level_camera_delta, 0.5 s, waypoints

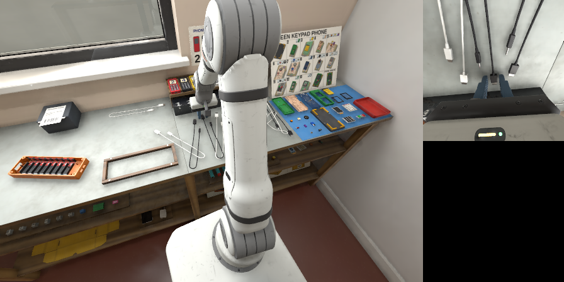R -41 552 617, -7 97 25, -96 0 -28, 25. Base. Camera 572, 0 77 64, 100 0 0

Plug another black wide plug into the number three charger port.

R500507501500500500475 B500500500
